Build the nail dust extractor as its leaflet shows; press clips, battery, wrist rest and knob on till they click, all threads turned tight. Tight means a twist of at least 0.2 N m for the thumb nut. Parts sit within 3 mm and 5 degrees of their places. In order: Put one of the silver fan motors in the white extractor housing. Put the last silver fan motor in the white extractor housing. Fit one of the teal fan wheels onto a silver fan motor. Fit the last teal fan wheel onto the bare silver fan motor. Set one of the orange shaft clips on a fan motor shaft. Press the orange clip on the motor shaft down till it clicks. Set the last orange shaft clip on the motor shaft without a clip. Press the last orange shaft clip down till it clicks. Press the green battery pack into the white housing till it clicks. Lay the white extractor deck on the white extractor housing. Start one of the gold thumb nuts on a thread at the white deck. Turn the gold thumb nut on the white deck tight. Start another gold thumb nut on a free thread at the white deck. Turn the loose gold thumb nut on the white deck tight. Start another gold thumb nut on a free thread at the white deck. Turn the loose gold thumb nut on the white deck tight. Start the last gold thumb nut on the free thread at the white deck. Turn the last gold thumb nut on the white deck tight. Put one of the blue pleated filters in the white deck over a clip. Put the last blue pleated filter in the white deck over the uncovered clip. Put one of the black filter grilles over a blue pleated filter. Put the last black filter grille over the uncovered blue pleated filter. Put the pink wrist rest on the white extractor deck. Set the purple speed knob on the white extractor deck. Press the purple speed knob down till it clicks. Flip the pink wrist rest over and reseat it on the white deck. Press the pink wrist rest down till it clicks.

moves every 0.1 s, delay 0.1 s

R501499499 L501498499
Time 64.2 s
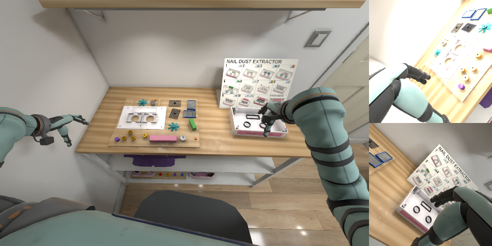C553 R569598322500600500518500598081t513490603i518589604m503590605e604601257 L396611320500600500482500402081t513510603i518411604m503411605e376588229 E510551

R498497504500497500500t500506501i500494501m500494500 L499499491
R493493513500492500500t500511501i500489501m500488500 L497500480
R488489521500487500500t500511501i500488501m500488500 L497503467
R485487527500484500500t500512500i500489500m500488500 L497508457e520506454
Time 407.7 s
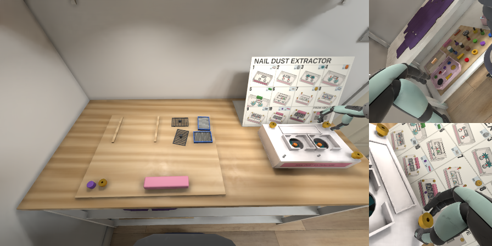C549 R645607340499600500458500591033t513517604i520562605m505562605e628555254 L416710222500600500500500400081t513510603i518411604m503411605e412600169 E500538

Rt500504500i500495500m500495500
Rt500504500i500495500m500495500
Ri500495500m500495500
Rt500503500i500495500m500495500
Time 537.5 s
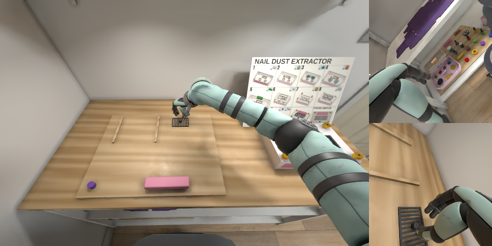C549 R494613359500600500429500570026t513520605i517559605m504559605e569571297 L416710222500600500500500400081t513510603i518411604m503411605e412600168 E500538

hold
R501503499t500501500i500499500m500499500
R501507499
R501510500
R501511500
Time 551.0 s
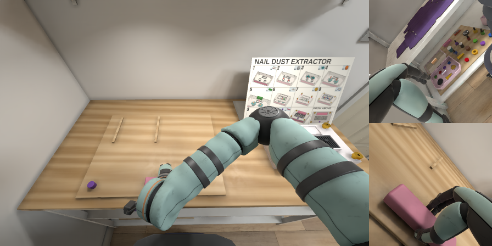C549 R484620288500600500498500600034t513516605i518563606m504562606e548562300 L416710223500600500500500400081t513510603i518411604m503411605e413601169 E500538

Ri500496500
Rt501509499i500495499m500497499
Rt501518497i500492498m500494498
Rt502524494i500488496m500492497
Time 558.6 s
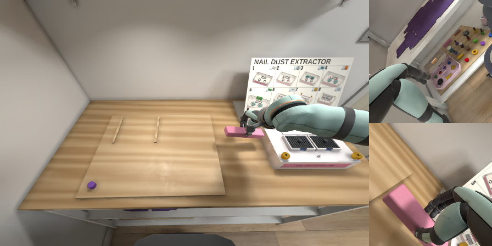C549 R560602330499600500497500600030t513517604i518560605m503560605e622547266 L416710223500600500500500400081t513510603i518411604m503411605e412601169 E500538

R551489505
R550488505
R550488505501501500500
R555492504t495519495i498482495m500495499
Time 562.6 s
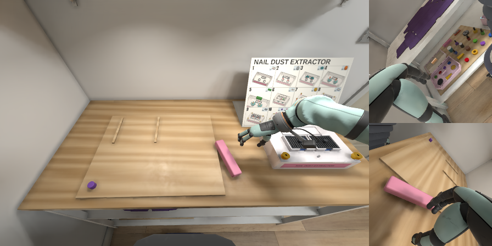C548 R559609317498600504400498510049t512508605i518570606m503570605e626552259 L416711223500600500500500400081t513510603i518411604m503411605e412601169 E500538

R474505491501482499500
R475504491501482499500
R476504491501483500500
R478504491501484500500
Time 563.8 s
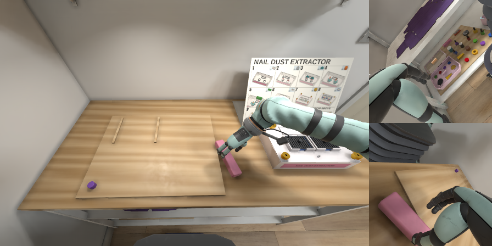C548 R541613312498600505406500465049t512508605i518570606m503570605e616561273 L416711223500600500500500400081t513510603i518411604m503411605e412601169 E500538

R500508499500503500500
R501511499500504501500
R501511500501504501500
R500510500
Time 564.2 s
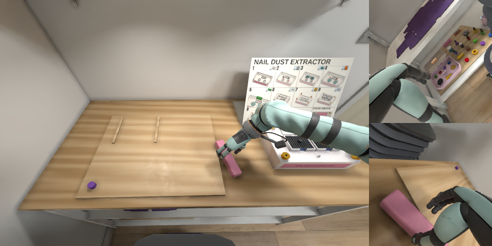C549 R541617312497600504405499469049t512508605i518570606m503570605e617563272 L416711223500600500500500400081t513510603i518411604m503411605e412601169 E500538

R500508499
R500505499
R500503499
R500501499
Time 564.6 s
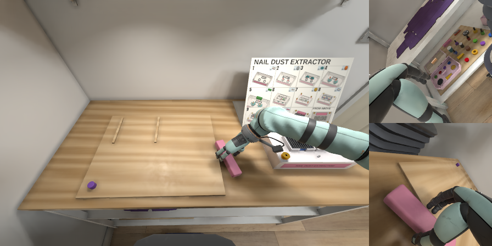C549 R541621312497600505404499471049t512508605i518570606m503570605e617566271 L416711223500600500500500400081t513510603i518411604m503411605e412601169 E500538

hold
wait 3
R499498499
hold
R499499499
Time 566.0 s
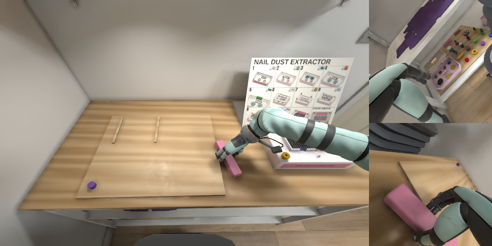C548 R541622312497600505404499471042t512513605i518568606m503567605e616566271 L416711223500600500500500400081t513510603i518411604m503411605e412601169 E500538

Rt500504500m500495500
Rt500504500i500494500m500495500
Rt500499500i500493500m500499500
Rt501505499i500495499m500498499
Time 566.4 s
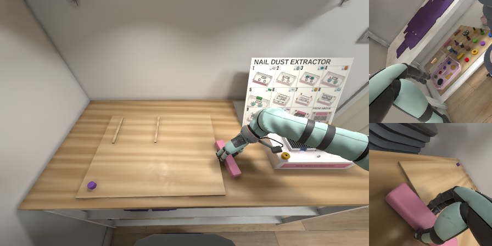C549 R541622312497600505404499471034t512515605i518562606m503562606e616566271 L416711223500600500500500400081t513510603i518411604m503411605e412601169 E500538

Rt502519496i499489497m500495498
Rt503531490i499483494m500491497
Rt503533488i499480493m500490497
Rt503533488i499478493m501489497
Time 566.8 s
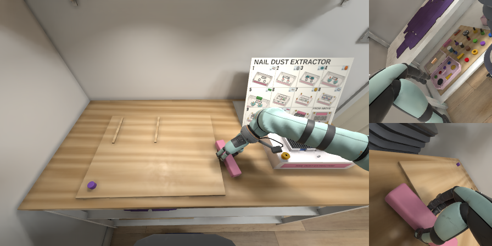C549 R541622312497600505404499471031t513517604i518560605m503561605e616566271 L416711223500600500500500400081t513510603i518411604m503411605e412601169 E500538

hold
Rt503531488m501488496
Rm500488496
hold
hold
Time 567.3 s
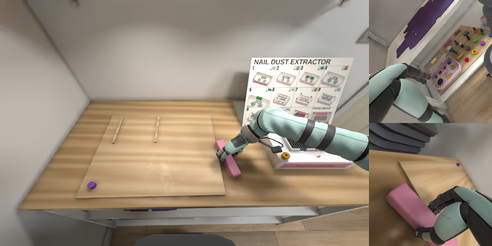C549 R541622312497600505404499471030t513518604i517561605m504561605e616566271 L416711223500600500500500400081t513510603i518411604m503411605e412601169 E500538

R500488499499506500500
R500477499499512500500
R503470500500516500500
R506468501500518500500
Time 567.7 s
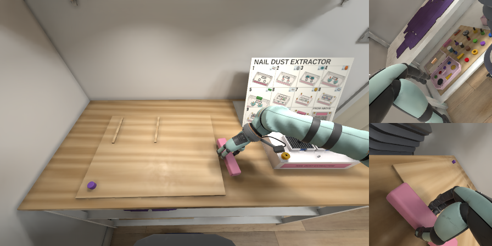C549 R541617312498600505402499480030t513518604i516561605m503561605e618563270 L416711223500600500500500400081t513510603i518411604m503411605e412601169 E500538

R513471503499518500500e512474487
R520476506499518501500
R525481508499519501500
R528486508499518500500
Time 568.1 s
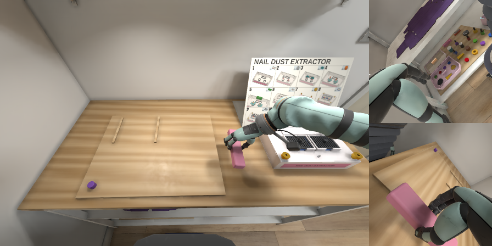C549 R546605313499600505400498507030t513518604i516561605m503561605e623552264 L416710223500600500500500400081t513510603i518411604m503411605e412601169 E500538

R530490509500518500500t502531489
R531493510500519500500
R531494509499519500500
R530495509499518500500
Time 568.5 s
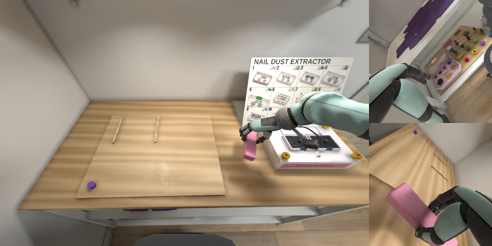C549 R559601318499600504406498535030t512518604i516561605m503561605e628545255 L416710223500600500500500400081t513510603i518411604m503411605e412601169 E500538

R530495510500518499500
R531496510500518499500
R531495509499518500500
R530495509499518500500
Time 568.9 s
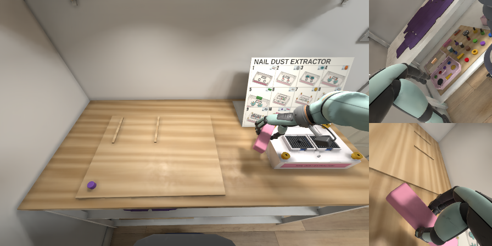C549 R573600322500600503420499560030t512518604i516560605m503561605e630540248 L416710223500600500500500400081t513510603i518411604m503411605e412601169 E500538

R531495509499519499500
R531495509499519499500
R531495509500518499500
R530496509500518499500
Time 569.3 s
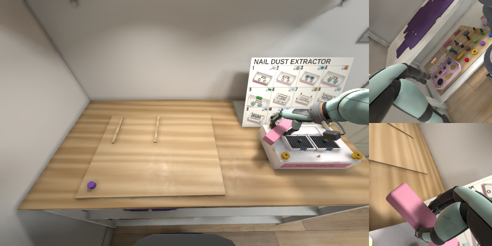C549 R587598327501600501440500580030t512518604i516560605m503561605e630537244 L416710223500600500500500400081t513510603i518411604m503411605e412601169 E500538

R530496509499518500500
R531495510499519500500
R531497510499519499500
R530499509499518499500t501531489i501478493
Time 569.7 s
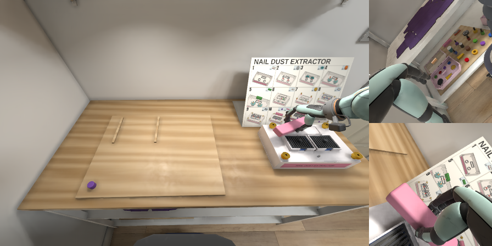C549 R601597331501600499465501594030t512518604i516560605m503561605e630536242 L416710223500600500500500400081t513510603i518411604m503411605e412601169 E500538

R529503509499518499500
R527507508499517499500
R520511506500512499500
R511513503500506499500
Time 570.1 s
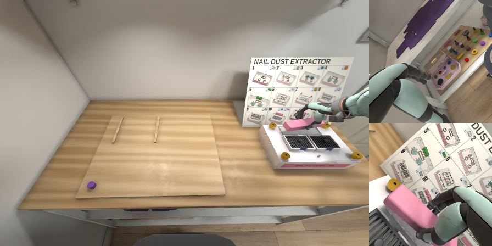C549 R614599335501600497491504600030t510518604i519559606m504561605e630537244 L416710223500600500500500400081t513510603i518411604m503411605e412601169 E500538

R504508500500503499500t506532489i498480493
hold
hold
hold
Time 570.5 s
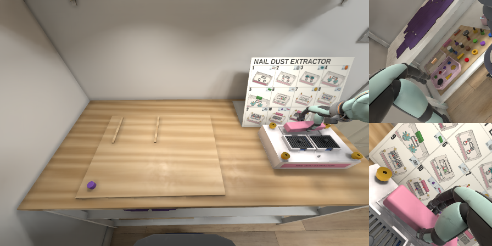C549 R617603336501600496498504600030t510518604i519559606m504561605e630539245 L416710223500600500500500400081t513510603i518411604m503411605e412601169 E500538

hold
R499498500
R499500499501501500500
R499503498501504501500t506532488
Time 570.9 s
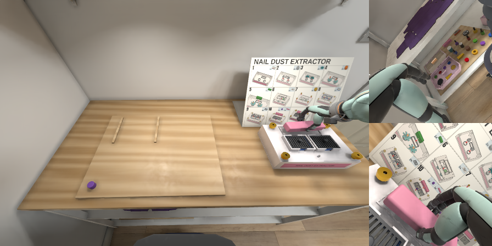C549 R617604337501600497498503600030t510517604i519559606m504561605e630539245 L416710223500600500500500400081t513510603i518411604m503411605e412601169 E500538

R499504498501505501500
R499503498
R499502499500501500500
R499501499
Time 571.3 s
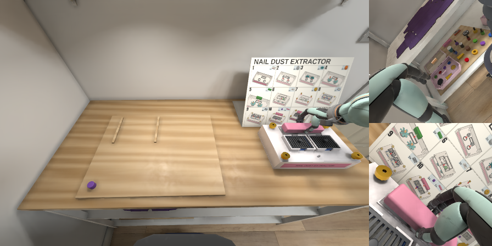C549 R617606336500600498503502600030t511517604i519560606m504561605e630540245 L416710223500600500500500400081t513510603i518411604m503411605e412601169 E500538

R499500499
hold
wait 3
Rt503517496i499489497m500494498
Rt499500500i500499500m500499500
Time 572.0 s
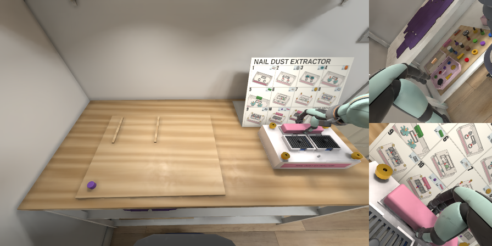C549 R617607336500600497503503600030t512517604i519560606m504561605e630540245 L416710223500600500500500400081t513510603i518411604m503411605e412601169 E500538

Rt500499500i500501500m500501500
Rt500499500i500502500m500502500
Rt500499500i500502500m500502500
Rt500498500i500502500m500503500
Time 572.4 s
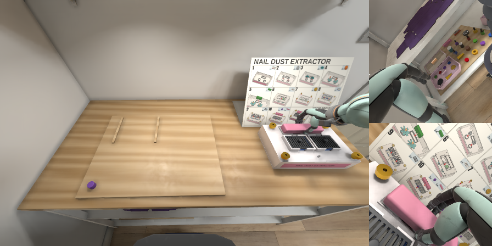C549 R617607336500600497503503600035t511515605i518562606m504562605e630540245 L416710223500600500500500400081t513510603i518411604m503411605e412601169 E500538

Rt501494500i500505500m500506500
Rt501496500m500505500
Rt501498500i499503500m500502500
Rt501499500i499500500m500499500
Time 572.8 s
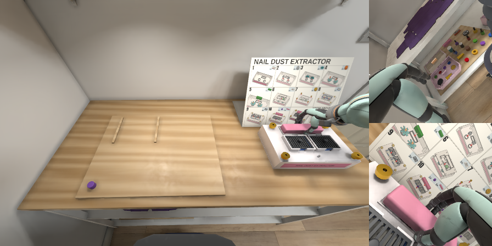C549 R617607336500600497503503600042t512513604i518566606m503568605e630540245 L416710223500600500500500400081t513510603i518411604m503411605e412601169 E500538

hold
Rt501499500
R500495499
R499490499t502499500
R499487497t501499500
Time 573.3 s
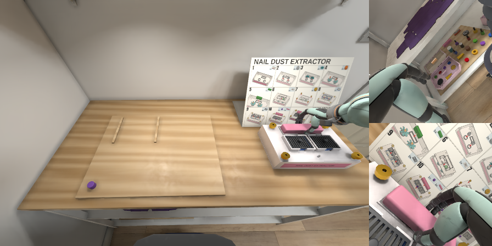C549 R617606336500600497503503600042t513512604i518566606m503567605e630540245 L416710223500600500500500400081t513510603i518411604m503411605e412601169 E500538

R500486493t500501500
R500489488t499500500
R500494482
R500499484
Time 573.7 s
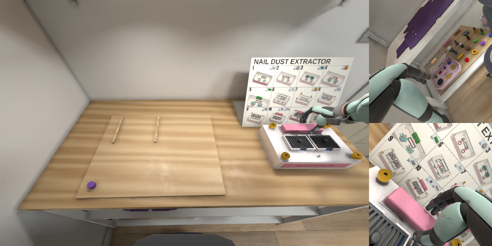C549 R617601333500600498503502600042t513512604i518566606m503567605e630536242 L416710223500600500500500400081t513510603i518411604m503411605e412601169 E500538

R500502492
R500503497
R500504499
R499505499
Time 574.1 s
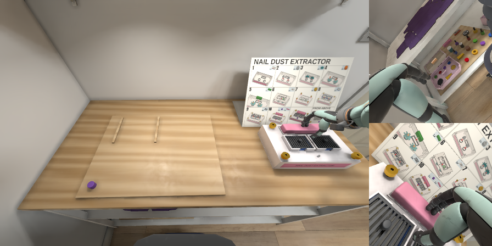C549 R617603330500600498503502600042t513512604i518566606m503567605e631534239 L416710223500600500500500400081t513510603i518411604m503411605e412601169 E500538

R499508499
R500511499
R500513499i501501500
R500514500
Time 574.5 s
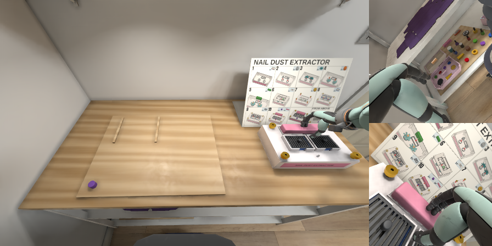C548 R618603331500600500503500600042t513512604i517566605m503566605e631535240 L416711223500600500500500400081t513510603i518411604m503411605e413601170 E500538

hold
R501514499
hold
hold
R500515499i502502501
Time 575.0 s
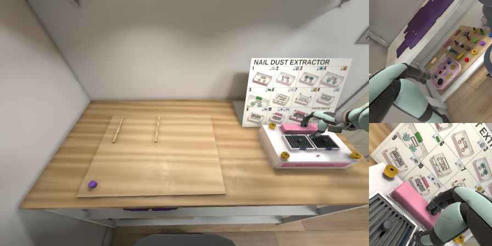C548 R618603331500600501503499600041t513512604i517566605m503566604e632535240 L417711223500600500500500400081t513510603i518411604m503411605e413601170 E500538

R500516499
R500517499m500501502
R500518500
Ri502502502
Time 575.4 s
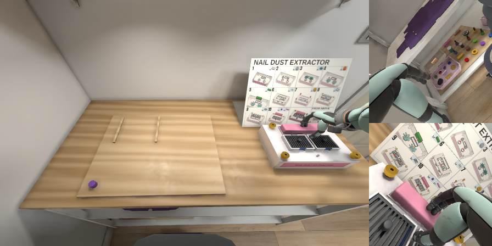C548 R618603331501600502503498600041t513512604i517566604m503566604e632535241 L417711224500600500500500400081t513510603i518411604m503411605e413601171 E500538

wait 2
R500519499
R500520499i502503501
R500521499i503504501m501502502
hold
R500522500
